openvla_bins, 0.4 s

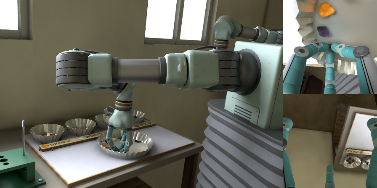R 325 -53 1206, -9 97 24, -94 -1 -33, 142, tips 0 -82 147, 71 41 147, -71 41 147. L -77 197 980, -10 97 20, 28 -16 95, 8, tips 0 12 145, 9 -5 145, -11 -6 145. Base. Camera 468, 9 -97 -24

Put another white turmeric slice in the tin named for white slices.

128 128 128 128 128 128 255 128 128 128 128 128 128 128 128 128 100 92 149 124 103 121 0 128 128 128 128 128 128 128 128 128 128 128 128
